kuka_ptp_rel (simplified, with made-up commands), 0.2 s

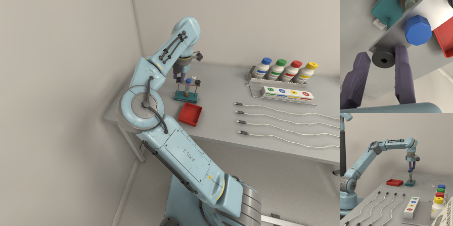R joints -76 55 -97 88 14 119 155, 493 245 125, 0 0 -100, -53 -85 0, 33. Torso joints 369. Camera 13 200 489, 60 12 -79, 20 -98 0

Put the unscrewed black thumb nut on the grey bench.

PTP_REL {A1 -0.05, A2 0.26, A3 -0.19, A4 -0.18, A5 -0.14, A6 0.00, A7 0.32}
GRIP(15.7)
